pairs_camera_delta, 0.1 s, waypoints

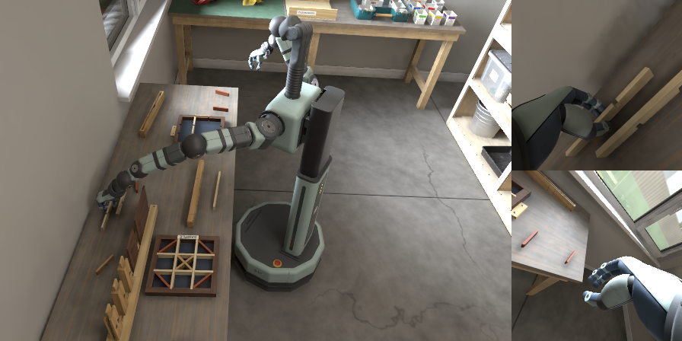R -3 -555 2118, -6 72 69, -87 -38 31, 16, tips 13 25 104, 20 53 105, 5 54 105, -8 34 55. L -596 147 1602, -7 71 70, 100 4 6, 16, tips 13 -25 104, 20 -53 106, 5 -54 105, -9 -34 56. Base. Camera 1277, 7 -72 -69

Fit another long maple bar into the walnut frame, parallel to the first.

R: position x=+0 y=+0 z=+0 rotation rx=+0.0 ry=-0.1 rz=+0.1 grip=+1 thumb thumb_x=+0 thumb_y=+0 thumb_z=+0 index index_x=+0 index_y=+0 index_z=+0 middle middle_x=+0 middle_y=+0 middle_z=+0 ring ring_x=+0 ring_y=+0 ring_z=+0 | L: position x=+0 y=+0 z=+0 rotation rx=+0.0 ry=+0.0 rz=+0.0 grip=-1 index index_x=+0 index_y=+3 index_z=-1 middle middle_x=+0 middle_y=+1 middle_z=+0 ring ring_x=+0 ring_y=+0 ring_z=+0 | base forward=+0 left=+0 turn_left=+0.0
